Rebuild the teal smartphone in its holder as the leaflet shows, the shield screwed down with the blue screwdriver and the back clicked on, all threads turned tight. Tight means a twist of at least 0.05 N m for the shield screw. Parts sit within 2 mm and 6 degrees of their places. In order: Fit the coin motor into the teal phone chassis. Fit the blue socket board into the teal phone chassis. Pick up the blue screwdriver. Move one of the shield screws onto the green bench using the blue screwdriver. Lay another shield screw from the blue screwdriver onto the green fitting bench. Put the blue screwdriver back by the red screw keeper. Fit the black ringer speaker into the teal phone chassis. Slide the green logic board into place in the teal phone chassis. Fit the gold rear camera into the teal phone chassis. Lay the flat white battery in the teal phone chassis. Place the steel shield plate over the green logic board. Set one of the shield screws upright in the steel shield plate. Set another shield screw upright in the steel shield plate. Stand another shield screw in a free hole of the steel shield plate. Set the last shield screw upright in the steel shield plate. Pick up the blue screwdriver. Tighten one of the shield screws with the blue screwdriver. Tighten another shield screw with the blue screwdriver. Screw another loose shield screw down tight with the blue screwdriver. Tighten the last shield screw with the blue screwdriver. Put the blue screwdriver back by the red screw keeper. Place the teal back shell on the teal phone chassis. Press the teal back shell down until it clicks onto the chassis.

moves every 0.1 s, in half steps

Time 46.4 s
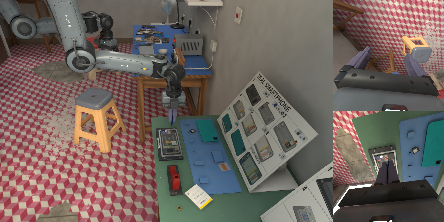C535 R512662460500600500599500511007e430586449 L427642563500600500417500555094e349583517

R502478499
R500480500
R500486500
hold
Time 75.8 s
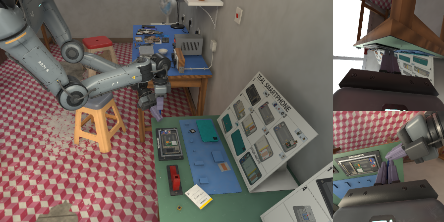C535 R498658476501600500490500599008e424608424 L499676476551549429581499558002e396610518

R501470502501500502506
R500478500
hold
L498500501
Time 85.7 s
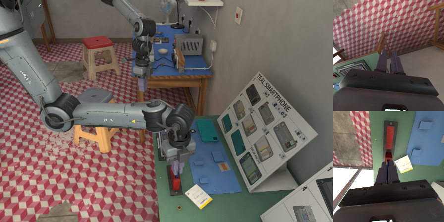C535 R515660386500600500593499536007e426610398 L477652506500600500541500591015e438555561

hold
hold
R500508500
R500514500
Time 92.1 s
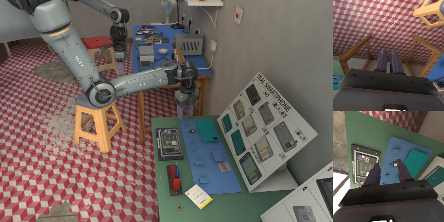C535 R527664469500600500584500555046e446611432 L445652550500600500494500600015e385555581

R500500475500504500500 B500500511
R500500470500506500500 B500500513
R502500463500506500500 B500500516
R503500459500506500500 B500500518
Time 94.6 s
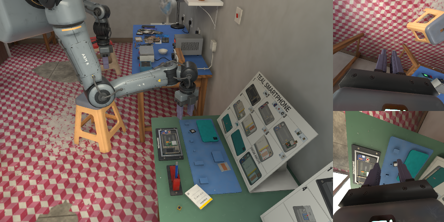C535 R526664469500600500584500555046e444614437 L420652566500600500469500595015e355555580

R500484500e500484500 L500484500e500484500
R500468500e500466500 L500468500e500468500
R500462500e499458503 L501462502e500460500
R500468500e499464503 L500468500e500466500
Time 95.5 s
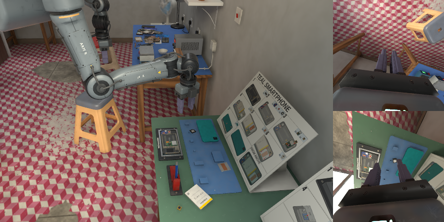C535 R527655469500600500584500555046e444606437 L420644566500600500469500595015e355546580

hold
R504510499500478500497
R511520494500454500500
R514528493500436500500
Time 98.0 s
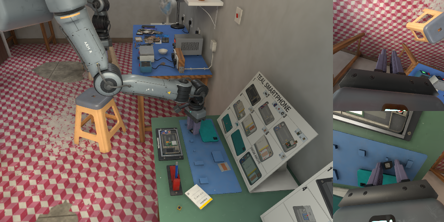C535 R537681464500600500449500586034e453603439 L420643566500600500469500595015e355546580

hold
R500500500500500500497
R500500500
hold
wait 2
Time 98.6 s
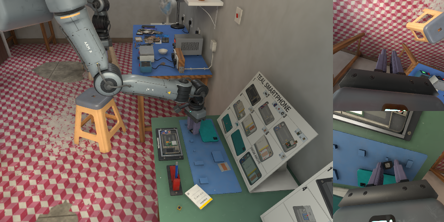C535 R537681464500600500449500586031e453603439 L420643566500600500469500595015e355546580

R500500500500500500497
hold
R500500500500500500497
hold
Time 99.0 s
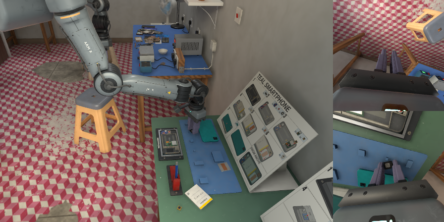C535 R537681464500600500449500586025e453603439 L420643566500600500469500595015e355546580

R500500500500500500497
hold
R500500500500500500497
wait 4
R500482500
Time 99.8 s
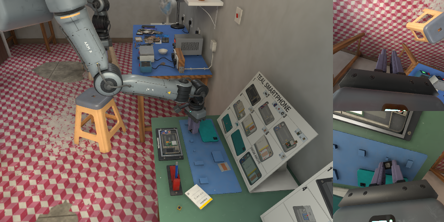C535 R537681464500600500449500586022e453603439 L420643566500600500469500595015e355546580

R496466499500502500500
R473468495500514500500
R446478489500528500500
R425490485500540500500
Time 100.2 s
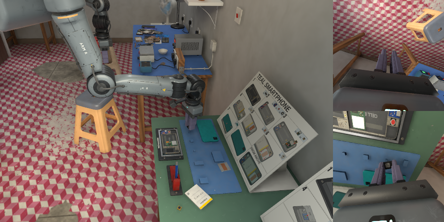C535 R531674463500600500458500591022e445605439 L420643566500600500469500595015e355546580

R423498484500542500500
R434502487500538500500
R448506490500532500500
R468512494500518500500
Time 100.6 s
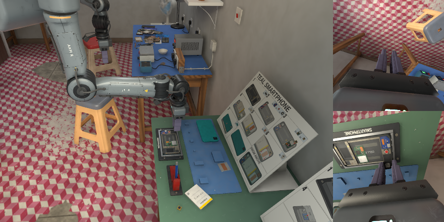C535 R516674460501600500486500599022e429607436 L420643566500600500469500595015e355546580

R484518497
hold
R498504501499500503500
hold
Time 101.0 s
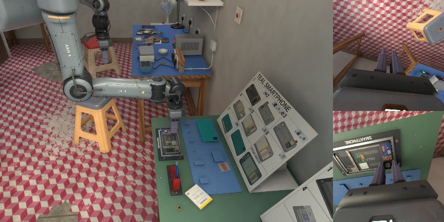C535 R514677460500600500489500599022e428607435 L420643566500600500469500595015e355546580

R500500500500500500500
hold
hold
R500504500
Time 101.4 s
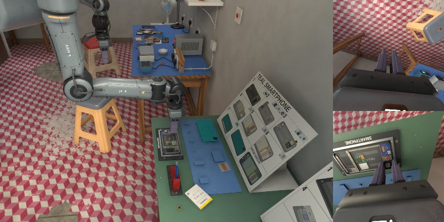C535 R514677460500600500489500599022e428607435 L420643566500600500469500595015e355546580

R502510499501502497500
hold
hold
hold
R499500503
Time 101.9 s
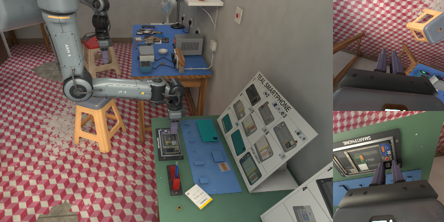C535 R514678460501600500490500599022e428607435 L420643566500600500469500595015e355546580

hold
hold
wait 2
R501500497
hold
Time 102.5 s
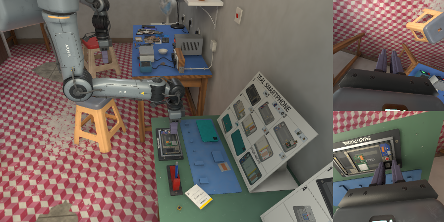C535 R514678460501600500490500599022e428607435 L420643566500600500469500595015e355546580

hold
hold
R501504502
hold
R500502500
R500502500
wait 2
R500502500500500500507
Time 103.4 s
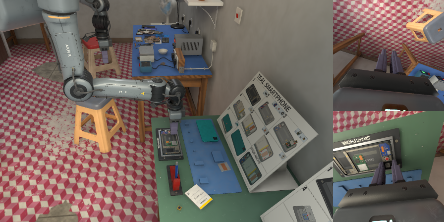C535 R514679460501600501490500599022e428607435 L420643566500600500469500595015e355546580

hold
hold
hold
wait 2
R498496501
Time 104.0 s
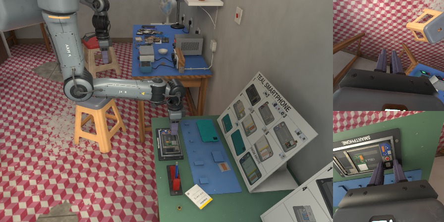C535 R514679460501600501490500599028e428607436 L420643566500600500469500595015e355546580

R498484501
R500482500
R502490499
R500498500
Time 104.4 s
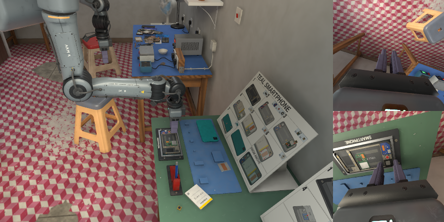C535 R514676460501600500490500599029e427607435 L420643566500600500469500595015e355546580

hold
hold
R492504496498500501497
R485508494499500503497
R488506496
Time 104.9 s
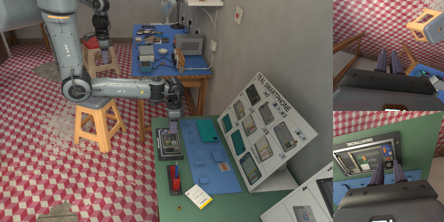C535 R513677459500600500490500599026e426607435 L420643566500600500469500595015e355546580

R496502499500500500497
hold
R502500499500500500497
R502504499
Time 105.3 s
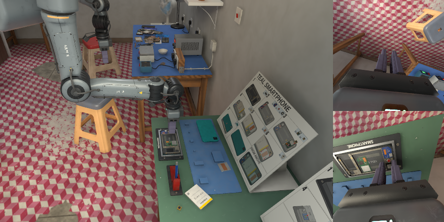C535 R512677459500600500490500599020e426607435 L420643566500600500469500595015e355546580

R500508500500500500497
R500508500
R502506499500500500497
R504502501
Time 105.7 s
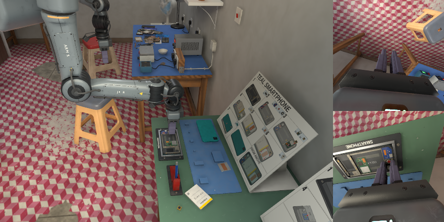C535 R512679459500600500490500599014e426607435 L420643566500600500469500595015e355546580

R504500501500500500497
R504502501
R504502501500500500497
hold
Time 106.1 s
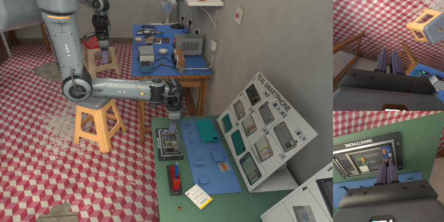C535 R513679459500600500490500599005e427607435 L420643566500600500469500595015e355546580

R502502499500500500497
hold
hold
R502500480
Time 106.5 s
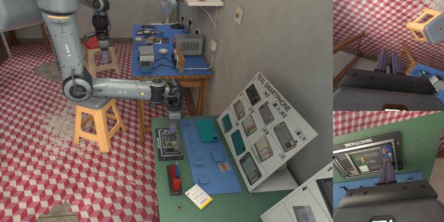C535 R513679459500600500490500599000e427607435 L420643566500600500469500595015e355546580

R502496461
R500494449500498500500
R500494449
R500496449500498500500
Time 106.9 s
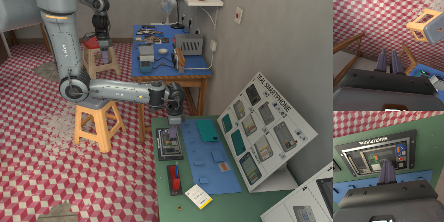C535 R513678449500600500489500599000e425607435 L420643566500600500469500595015e355546580

R501496453
R500502468
R499508484
R500510494
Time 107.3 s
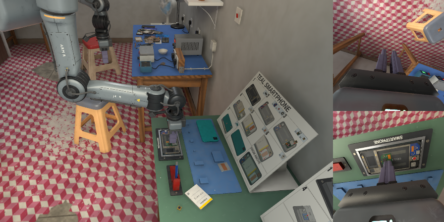C535 R513678442500600500488500599000e424607435 L420643566500600500469500595015e355546580

R499508498
R500504500
hold
hold
R498502505
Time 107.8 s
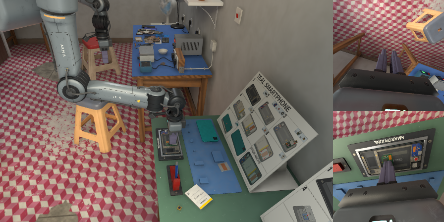C535 R513679442500600500488500599000e424607434 L420643566500600500469500595015e355546580

R497502510
R498502513
R498502513
R498502511
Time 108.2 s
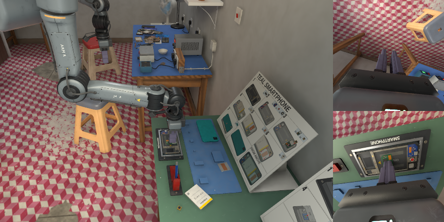C535 R513679444500600500488500599000e424607434 L420643566500600500469500595015e355546580

R497500510500500500538
R500494506
R501484502
R502476499
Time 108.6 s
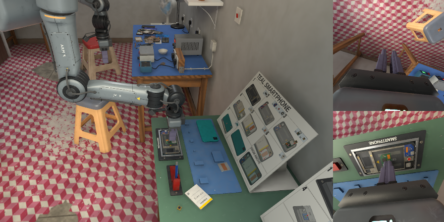C535 R513677445500600500488500599002e424607434 L420643566500600500469500595015e355546580

R502474499
R500484500
hold
R500500500
hold
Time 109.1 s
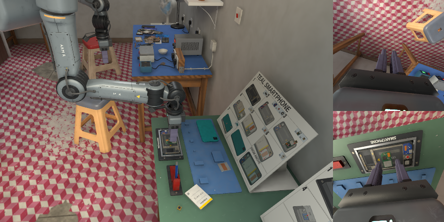C535 R513674445500600500488500599038e424607434 L420643566500600500469500595015e355546580

hold
R501512496500498500500
R500524494
R501526496
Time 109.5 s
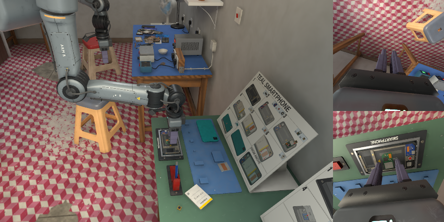C535 R513677444500600500487500599038e424607434 L420643566500600500469500595015e355546580

R502522499
R501514502
hold
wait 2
R499500498500500500497
